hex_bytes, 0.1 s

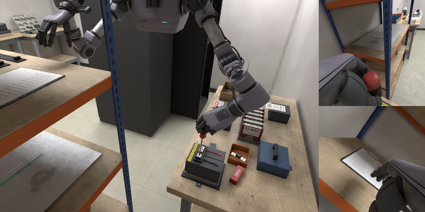R -407 212 832, -12 97 -23, -33 -26 -91, 96, tips 15 -12 123, 26 105 124, 5 106 125, -16 106 122, -40 102 103. L 180 482 633, -16 89 42, 93 -1 38, 24, tips 16 -26 124, 22 -66 125, 5 -65 124, -12 -43 56, -28 -41 51. Base. Camera 755, 0 52 85, 100 0 0

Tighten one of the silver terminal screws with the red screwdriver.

8008008008008008000008008008008008008008008008008008008008008008008107F67FB7CC80C82AE5C800800800800800800800800800800800800800800800800800800
